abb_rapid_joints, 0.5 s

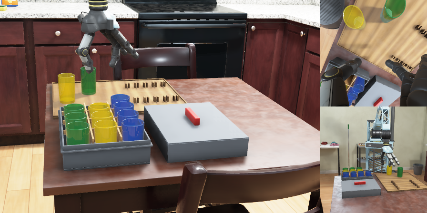R joints -25 37 -8 109 12 33 -45, 664 212 918, 3 4 -100, 59 80 5, 68, tips 0 -47 176, 30 125 157, 0 44 178, -30 123 158. Torso joints 533. Camera 1056 -1082 1247, -14 93 -33, 99 16 3
MoveAbsJ [-24.6,36.8,-7.8,108.8,11.6,33.1,-44.7], vmax, fine, tool0;
g_MoveTo 67.5;
Set_thumb [0.0,-46.5,175.5];
Set_index [30.3,124.6,157.0];
Set_middle [0.0,44.3,178.0];
Set_ring [-30.3,123.5,158.1];
Set_torso [533.1];

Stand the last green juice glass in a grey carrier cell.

MoveAbsJ [-37.6,35.7,-9.0,112.1,12.7,30.8,-33.9], vmax, fine, tool0;
g_MoveTo 68.3;
Set_thumb [0.0,-47.5,175.5];
Set_index [30.3,124.7,157.5];
Set_ring [-30.3,125.5,156.1];
